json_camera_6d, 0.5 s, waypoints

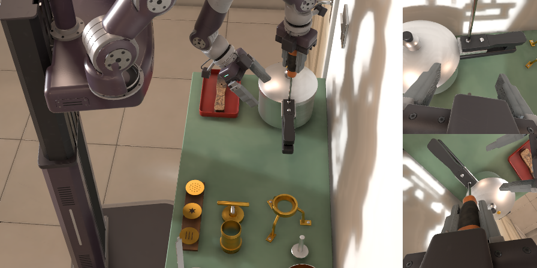R 244 -187 1780, 3 65 76, -80 -44 41, 30. L 162 -124 1888, 69 65 32, -39 71 -59, 93. Base. Camera 1534, -2 -65 -76
{"right": {"position": [0.244, -0.187, 1.780], "rotation": [-0.603, 0.616, -0.507, -0.798, -0.444, 0.408], "gripper": 0.030}, "left": {"position": [0.162, -0.124, 1.888], "rotation": [0.603, -0.283, -0.746, -0.393, 0.709, -0.586], "gripper": 0.093}, "base": [0.000, 0.000, 0.000]}

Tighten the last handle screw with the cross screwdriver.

{"right": {"position": [0.242, -0.190, 1.777], "rotation": [0.304, 0.719, -0.625, -0.953, 0.241, -0.186], "gripper": 0.021}, "left": {"position": [0.162, -0.124, 1.888], "rotation": [0.603, -0.282, -0.746, -0.393, 0.709, -0.585], "gripper": 0.093}, "base": [0.000, 0.000, 0.000]}
